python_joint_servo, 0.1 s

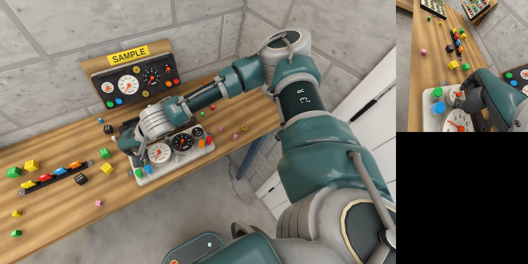R joints 90 36 -114 117 49 -39 48, 455 36 63, 1 0 -100, 59 80 1, 12, tips 15 28 125, 15 66 125, 6 44 74, -10 40 66, -21 39 60. Torso joints 738. Base. Camera 119 -34 598, 51 -24 -82, -43 -90 0
arm.servo_j([1.563, 0.622, -1.986, 2.040, 0.858, -0.685, 0.833])
arm.gripper.move(0.012)
arm.move_thumb(0.015, 0.028, 0.125)
arm.move_index(0.015, 0.066, 0.125)
arm.move_middle(0.006, 0.044, 0.074)
arm.move_ring(-0.010, 0.040, 0.066)
arm.move_little(-0.021, 0.039, 0.060)
torso.move(0.738)
base.move(0.000, 0.000, 0.000)

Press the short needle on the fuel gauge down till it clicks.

arm.servo_j([1.593, 0.644, -1.987, 2.071, 0.891, -0.699, 0.820])
arm.move_ring(-0.010, 0.041, 0.065)
arm.move_little(-0.021, 0.039, 0.059)
